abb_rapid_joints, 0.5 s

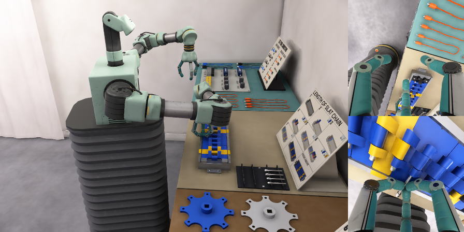R joints 81 6 -96 103 -133 103 -12, 398 57 39, 0 0 -100, -21 -98 0, 3, tips 0 -12 132, 6 5 133, -7 5 132. L joints 110 79 -97 108 -127 126 20, 388 464 213, 0 0 -100, 83 56 0, 72, tips 0 44 146, 38 -22 147, -38 -22 146. Torso joints 398. Base. Camera 173 -1205 807, 6 89 -45, 100 -9 -4
T_ROB_R: MoveAbsJ [80.6,5.8,-95.7,102.7,-133.1,103.2,-12.2], vmax, fine, tool0;
T_ROB_R: g_MoveTo 2.9;
T_ROB_R: Set_thumb [0.0,-12.2,131.9];
T_ROB_R: Set_index [6.2,4.6,132.8];
T_ROB_R: Set_middle [-6.7,4.9,132.4];
T_ROB_L: MoveAbsJ [110.2,79.3,-97.1,108.4,-126.8,125.8,19.6], vmax, fine, tool0;
T_ROB_L: g_MoveTo 72.1;
T_ROB_L: Set_thumb [0.0,43.9,146.1];
T_ROB_L: Set_index [38.5,-22.4,146.8];
T_ROB_L: Set_middle [-37.8,-21.9,146.2];
Set_torso [398.2];
Set_base [0.0,0.0,0.0];

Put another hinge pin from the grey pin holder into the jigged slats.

T_ROB_R: MoveAbsJ [81.0,6.3,-95.8,100.3,-132.2,102.4,-14.7], vmax, fine, tool0;
T_ROB_R: g_MoveTo 0.0;
T_ROB_R: Set_thumb [0.0,-9.7,130.8];
T_ROB_R: Set_index [2.6,1.8,129.8];
T_ROB_R: Set_middle [-4.0,2.2,130.3];
T_ROB_L: g_MoveTo 72.5;
T_ROB_L: Set_thumb [0.0,44.1,146.2];
T_ROB_L: Set_index [38.2,-22.4,146.8];
T_ROB_L: Set_middle [-37.3,-21.6,146.2];
